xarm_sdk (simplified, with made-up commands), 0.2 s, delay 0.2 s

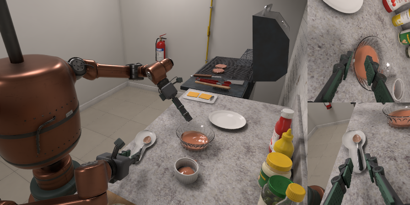R 582 41 975, -19 86 -47, 98 22 0, 31. L 675 363 1005, 68 -4 -73, 47 -74 48, 32. Camera 976 -408 1506, -48 75 -46, 85 52 -3
right.set_servo_cartesian([581.6, 41.0, 975.2, -179.7, -61.7, 102.5])
right.set_gripper_position(194)
left.set_servo_cartesian([675.3, 362.7, 1004.6, 146.7, -29.1, 50.0])
left.set_gripper_position(197)

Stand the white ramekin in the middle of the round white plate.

right.set_servo_cartesian([587.5, -43.2, 1030.3, -175.9, -58.6, 74.1])
left.set_servo_cartesian([690.6, 264.7, 1042.3, 156.4, -37.7, 35.1])
left.set_gripper_position(443)
